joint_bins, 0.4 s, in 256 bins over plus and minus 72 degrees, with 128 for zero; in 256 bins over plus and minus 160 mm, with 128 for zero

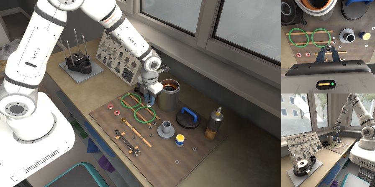R joints 23 31 114 0 35 -23, 506 -190 155, 1 -1 -100, 0 -100 1, 23. Torso joints 563. Base. Camera 45 -650 809, 49 55 -68, 74 -67 -1

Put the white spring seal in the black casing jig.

103 119 139 128 126 153 43 128 128 128 128
